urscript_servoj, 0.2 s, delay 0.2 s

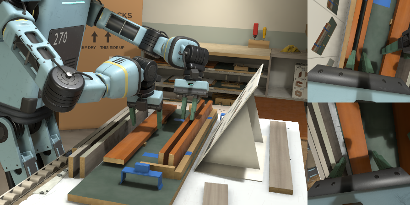R joints 62 26 -70 103 -117 80 -22, 404 -28 58, 0 32 -95, 100 0 0, 80. L joints 77 13 -72 69 -104 75 -41, 538 3 90, 1 -36 -93, -100 0 -1, 20. Torso joints 500. Base. Camera 799 -1407 494, -25 94 -25, 96 27 5
servoj([1.0886, 0.4474, -1.2195, 1.7939, -2.0497, 1.3988, -0.3813]) # right
rq_move(71) # right
servoj([1.3393, 0.2305, -1.2522, 1.1992, -1.8164, 1.3120, -0.7087]) # left
rq_move(210) # left
set_torso([0.500])
set_base([0.000, 0.000, 0.0000])

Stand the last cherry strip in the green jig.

servoj([1.0719, 0.4446, -1.2305, 1.7730, -2.0667, 1.3735, -0.3952]) # right
servoj([1.3810, 0.2459, -1.2352, 1.2456, -1.7913, 1.3623, -0.6738]) # left
